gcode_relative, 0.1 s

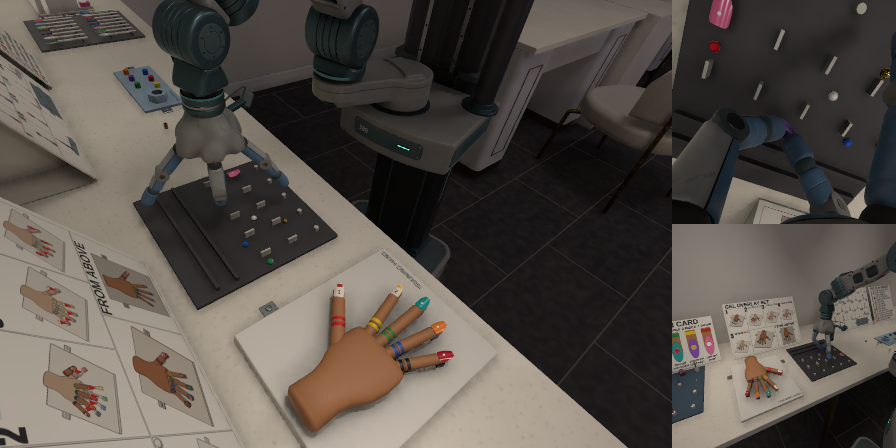R 558 -64 65, 0 0 -100, 57 83 0, 4, tips 0 -11 157, 112 0 147, 0 11 158, -113 0 147. Base. Camera 860 379 510, -60 -38 -70, -61 79 9

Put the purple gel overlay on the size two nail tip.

G91 G1 X-3.0 Y19.9 Z6.0 A0.0 B-0.1 C7.5 S0.0
